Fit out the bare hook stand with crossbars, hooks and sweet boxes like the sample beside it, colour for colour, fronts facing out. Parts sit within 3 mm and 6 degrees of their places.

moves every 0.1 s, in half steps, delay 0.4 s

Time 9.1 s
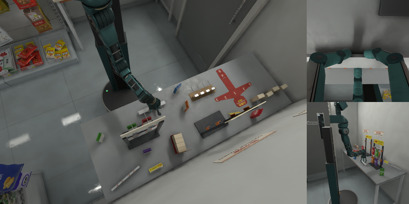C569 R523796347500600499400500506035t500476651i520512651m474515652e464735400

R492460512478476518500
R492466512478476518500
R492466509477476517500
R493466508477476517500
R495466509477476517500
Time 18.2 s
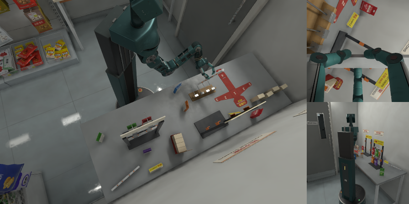C569 R628760403562530427512405471035t500476651i520511650m474515652e544759412

R519498415469504521500
R515498417471504523500
R513496416473504525500
R509496418473504525500
R507496420473504525500
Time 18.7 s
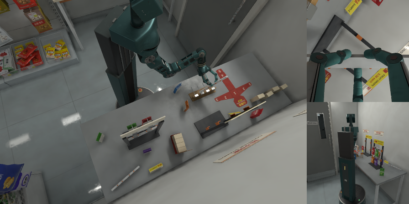C569 R632760385556521420525403492035t500476651i520511650m474515652e547758409

R503500424473502525500
R501500428473502525500
R496502434473504525500
R494500436473504525500
R496502436473502525500
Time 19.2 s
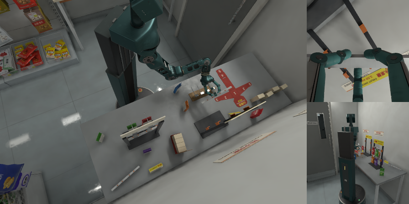C569 R635760363549513414546412513035t500476651i520511650m474515652e552756403

R496504434473502527500
R503506428475502527500
R509504420477500525500
R515504424483500519500
R514504438490500512500
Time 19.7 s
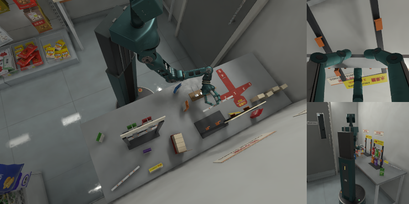C569 R634760346546503411564430531035t500476651i520511650m474515652e554756397

R511500462
R505500484
hold
hold
hold
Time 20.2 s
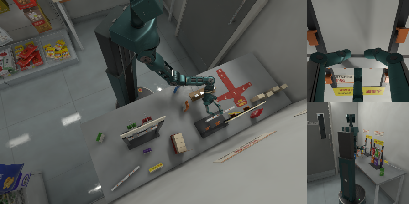C569 R637761328546497411575448540035t500476651i520511650m474515652e557753390

hold
R507500484498500500500
R515500471
R519500463498500500500
R517502467
R513502474
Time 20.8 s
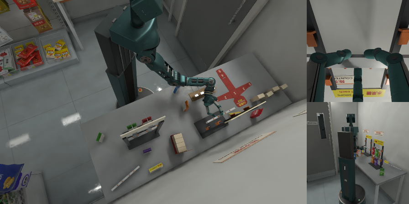C569 R637761327546497411575448541035t500476651i520511650m474515652e558753389

R507502484
R504502494
R500506498
R500508500
R498508500
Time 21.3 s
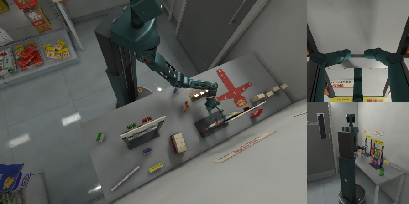C569 R641762319546495411575448541035t500476651i520511650m474515652e563749386

R496504498
R494502498
R496506498500500502500
R498510500
hold
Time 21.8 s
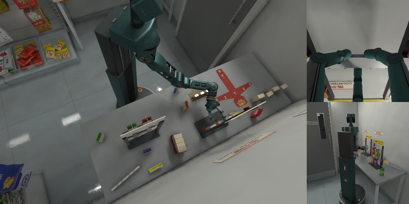C569 R642763318546495411575448541035t500476651i520511650m474515652e564748385

hold
R498500500
hold
hold
hold
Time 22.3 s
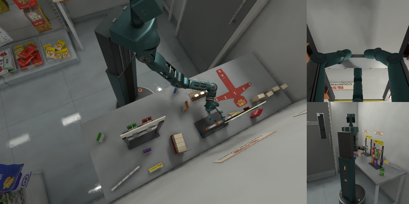C569 R641765318546496411576449541035t500476651i520511650m474515652e563748385

R500510500500500502500
R500520500500500504500
R500524500
R500520500502500502500
R500516500
R500508500
R500504500
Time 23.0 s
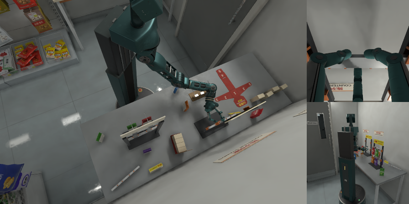C569 R641768318546497411576450541035t500476651i520511650m474515652e564748385

hold
hold
Rt500503499
Rt500499500i498499499m507496498
Rt500493501i506503501m500500499
Rt500488502i511506502m496503500
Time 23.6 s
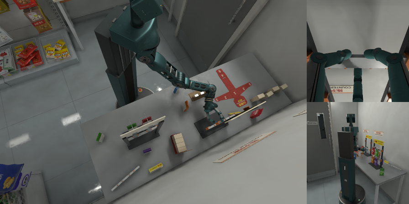C569 R641771318546498411577451541035t500476651i520511650m474515652e565746385

Rt500489502i511507502m495503500
Rt500493501i509505501m495503501
Rt500498500i504502500m498501500
Rm499500500
R498500502
R496500510i499500500
R491500518
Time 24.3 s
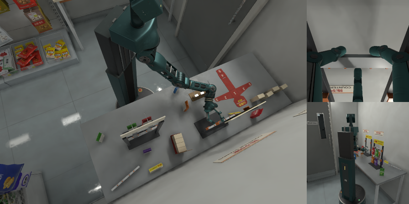C569 R641771318546498411577451541056t500464653i531518652m469518652e565747385

R485496529
R481490537
R481480535
R485472527
R491478516
hold
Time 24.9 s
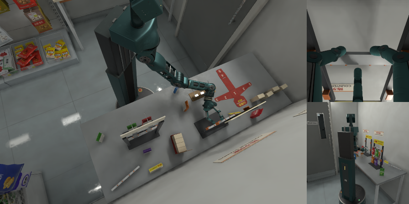C569 R639771322546498411577451541056t500464652i531518652m469518652e562749387

R500500500
hold
R500498504t500497500i503502500m497501500
R499488524498496504500t500494500i505503500m495503500
R500476548498492508500
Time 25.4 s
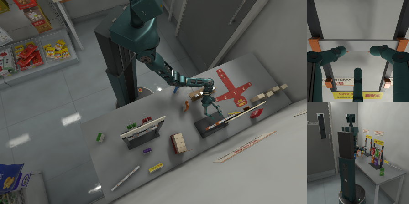C569 R636766328546498411577451541056t500464652i531518652m468518652e558753389

R509464572495486516500
R521456587493482524500
R527456593491478528500
R527458591491478528500
R525464589491476528500
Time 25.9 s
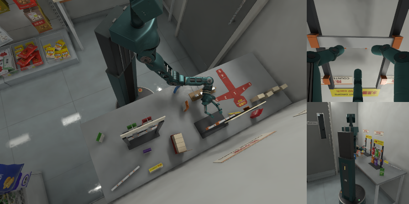C569 R636764332548498412577453543065t500459652i535520652m465520652e556754391

R519466589489476528500
R513470591489476528500
R507476592489476528500
R501482594487474526500
R492486596487472526500
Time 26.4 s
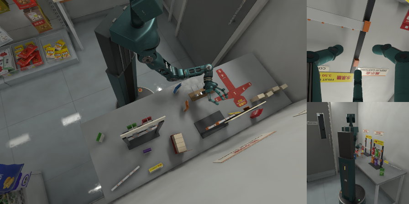C569 R643754356563506423576474560067t500458652i536521652m464521652e555754400

R482490595487472524500
R474496595487470520500
R468502595487468518500
R462506595489468518500
R457508590489468518500
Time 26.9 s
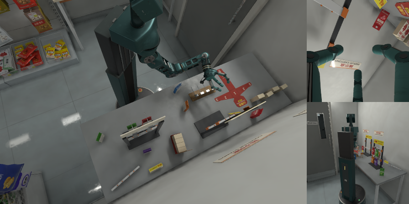C569 R644748380576516438563499577067t500458652i536521652m464521652e551756408

R453510586489466516500
R453510584489466516500
R451510582489466516500
R451510578489468518500
R453512576489468518500
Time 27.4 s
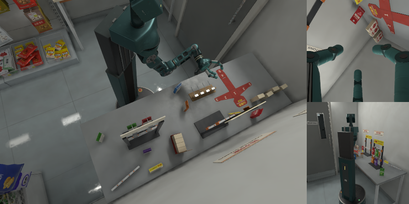C569 R636749405587525458538517591067t500458652i536521652m464521652e540760413

R455510574489468520500
R459508571487470520500
R468506559489476518500
R476506541491484514500
R487504522496492508500
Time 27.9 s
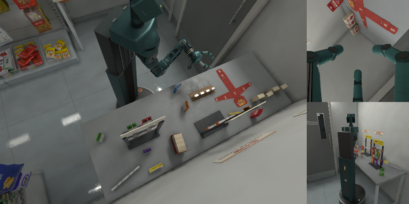C569 R624752427592536482507529595067t500458652i536521652m464521652e529764413

hold
hold
hold
hold
B500500501
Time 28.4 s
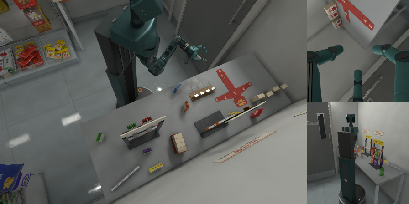C569 R616754441588547495486537592067t500458652i536521652m464521652e525765415

B497500508
B493500521
R498498502 B487500538
B483499552
R495498506500498498500 B478499564
B476498571
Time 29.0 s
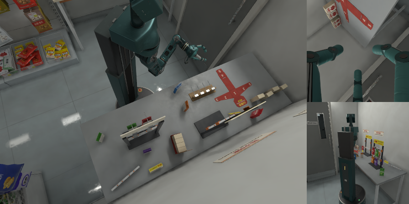C569 R615754442588547496484536592067t500458652i536521652m464521652e525765415

B474498576
B474498577
B475498573
B477498567
B480499558
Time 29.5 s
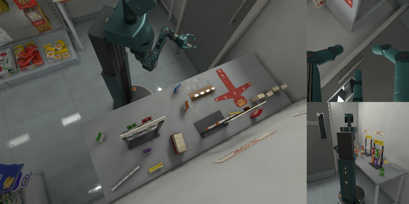C569 R594754472587547516465536586067t500458652i536521652m464521652e513765425

B484499545
B489499531
R505500498 B495500516
R507500497 B497500505
B494500502
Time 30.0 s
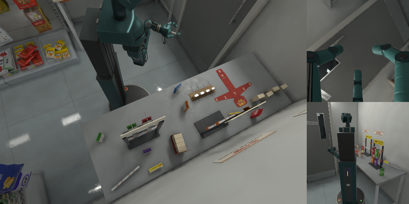C569 R563754499581546536446537576067t500458652i536521652m464521652e495765435

B487500504
B480500506
B474499508
B468499510
B462499510
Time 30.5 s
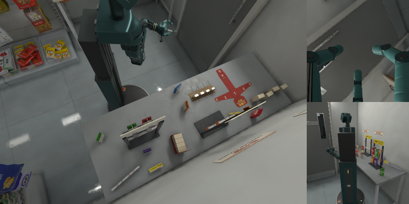C569 R556754503579547540442536573067t500458652i536521652m464521652e489765436

B457499511
B452499514
B447499516
B442499517
B438499518
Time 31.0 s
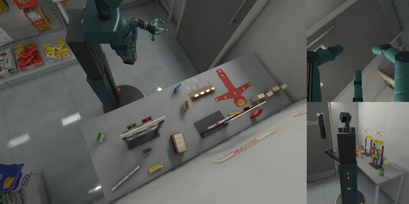C569 R537754506578547543439536571067t500458652i536521652m464521652e474765437

B434499520
R497500500 B431499521
B428498523
B426498523
B424498523
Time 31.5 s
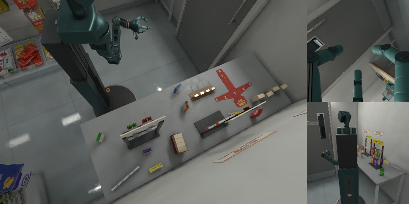C569 R501754508575547547435536567067t500458652i536521652m464521652e445765435

B423498522
B423498524
B423498524
B423498523
B423498523
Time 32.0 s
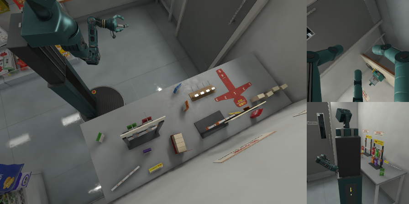C569 R454754509571547553430536561067t500458652i536521652m464521652e405765432

B424498522
B427498522
B429499521
B433499520
B436499520
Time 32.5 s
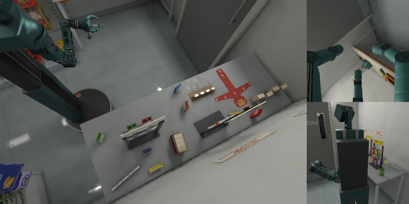C569 R406754505566546559425536555067t500458652i536521652m464521652e364765424

B440499520
B444499518
R504500499 B448499516
R504500499 B454499514
B459499512
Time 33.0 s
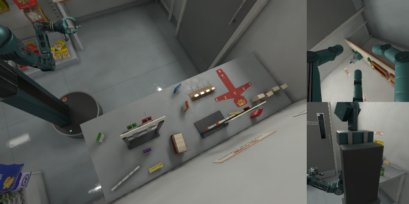C569 R363754498561546564421536549067t500458652i536521652m464521652e327765413

B465499510
B470499508
B477500506
B483500504
B489500503
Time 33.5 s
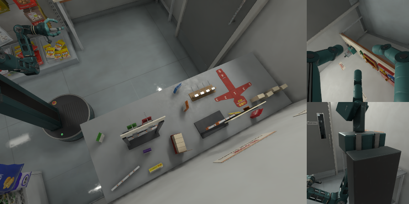C569 R334754491557546567418536545067t500458652i536521652m464521652e301765404

hold
B499500499
B501500493
B500500486
B500500478
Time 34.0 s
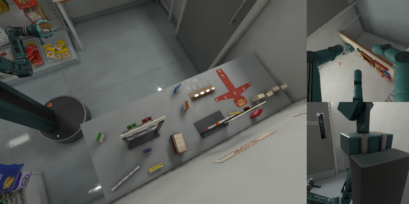C569 R323754488556546568418536543067t500458652i536521652m464521652e290765400

R499500498500502500500 B500500471
B500500464
R503500500 B500500458
B500500452
B500500447
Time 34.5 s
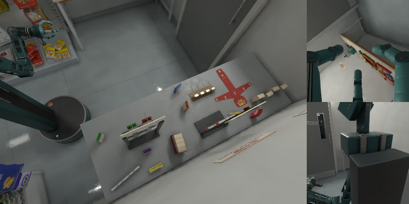C569 R329754486560546565420536547067t500458652i536521652m464521652e291765399

B500500442
B500500436
R501500499 B500500431
R501500498 B500500427
B500500423
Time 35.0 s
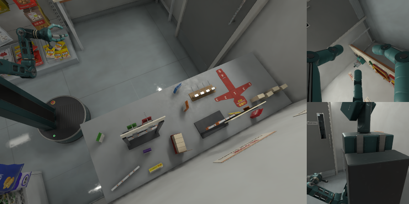C569 R349754475570547554429536560067t500458652i536521652m464521652e297765397

B499500420
B499500417
B500500414
B500500412
R503500499 B500500412
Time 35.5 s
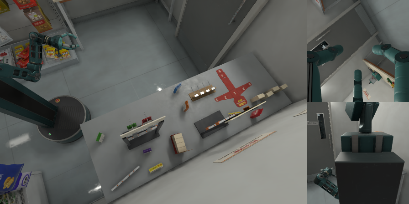C569 R376754453581547535447536576067t500458652i536521652m464521652e305765391

B500500410
B500500410
B500500409
B500500410
B500499411
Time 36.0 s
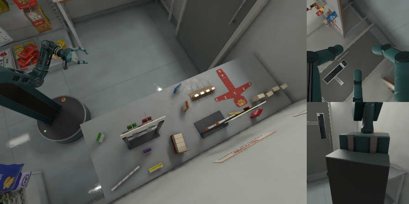C569 R399754419588547508473536589067t500458652i536521652m464521652e312765382

B499499413
B499499415
B500499418
B500499421
R500500500 B500499425
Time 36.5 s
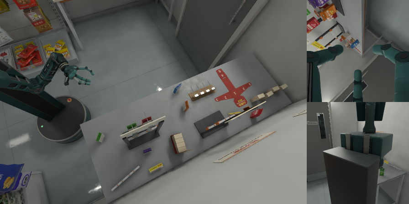C569 R411754378586547480502536593067t500458652i536521652m464521652e317765370

B499499429
B500499433
B500499438
B500499443
R500500500 B499499449
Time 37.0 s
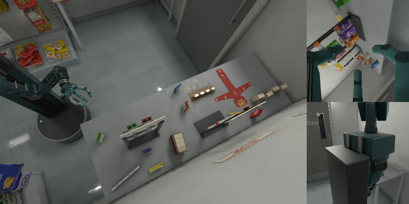C569 R410754340577547456528536589067t500458652i536521652m464521652e317765359

B499499454
R500500503 B499499460
B500499466
B500499473
B500499480
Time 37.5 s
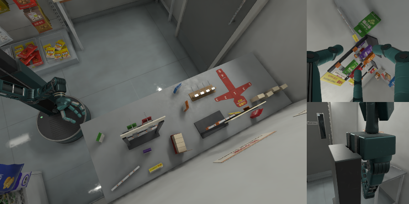C569 R402754313566547441546536581067t500458652i536521652m464521652e316765351

R501500502 B499499488
B500499494
B502499499
B509499504
B518499510
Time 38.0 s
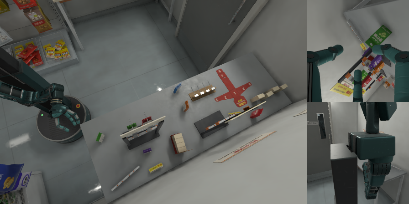C569 R397754301560547435554536576067t500458652i536521652m464521652e314765346

B527500518
B535500526
R503502497 B543501531
B551502534
B557503538
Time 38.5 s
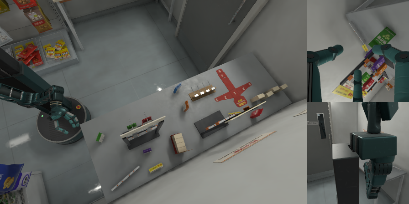C569 R397753296559546434555537575067t500458652i536521652m464521652e315765343

B563503538
B568504538
B571504539
B573504538
R500500500500498500500 B575504537
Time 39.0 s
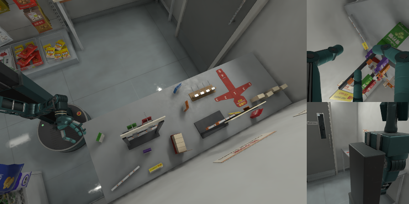C569 R411754284565546440548536580067t500458652i536521652m464521652e324765324

B575505537
B574505535
B573504532
R501500502 B570504528
B565503527
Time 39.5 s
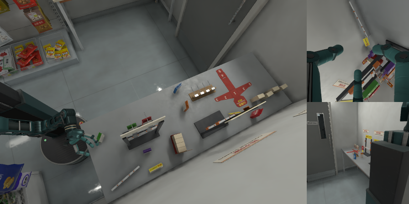C569 R433754266572546449537536586067t500458652i536521652m464521652e341765296

B560503525
B555503522
B548502520
R498498501 B540502514
B532502511
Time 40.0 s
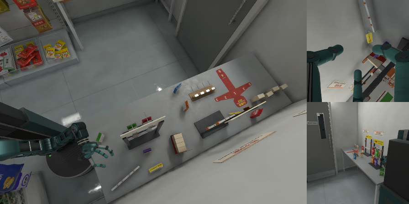C569 R456754251578547458526536589067t500458652i536521652m464521652e361765270

B524502508
B515501503
hold
hold
hold
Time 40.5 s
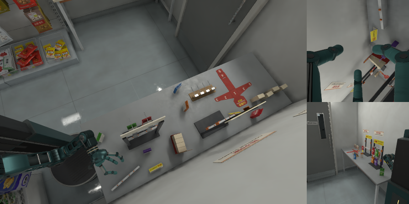C569 R471754244581547464520536591067t500458652i536521652m464521652e376765254

hold
hold
hold
hold
R500500500
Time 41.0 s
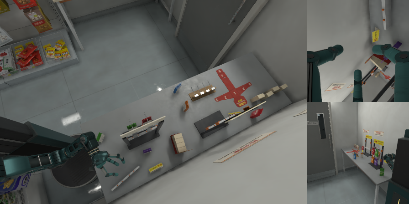C569 R472753242581546464520536591067t500458652i536521652m464521652e378765251

hold
hold
hold
R501510496499496509500 B500500500
R501518491500492519500
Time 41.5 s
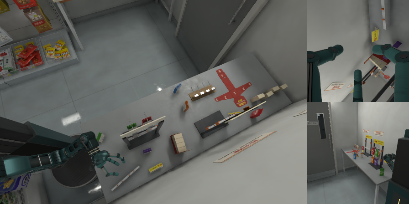C569 R472754243581547464520536591067t500458652i536521652m464521652e378765251

R503528484501486527500
R504534482502482531500
R503540480503480533500
R506540481503480533500
R509538482504480535500
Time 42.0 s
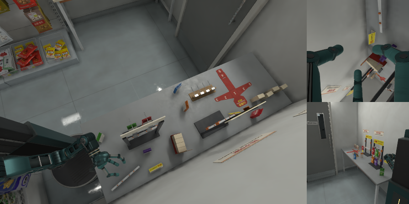C569 R472756242578553467513538592067t500458652i536521652m464521652e378765251

R511536483502480535500
R515532482502480535500
R517530481502482535500
R517524481502484535500
R517522481502482535500
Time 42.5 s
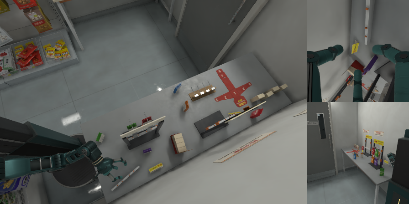C569 R474767237563575481486535593067t500458652i536521652m464521652e381765247

R516518480502482535500
R515514478501482534500
R512510475503482533500
R512512473503480533500
R511514471503478533500
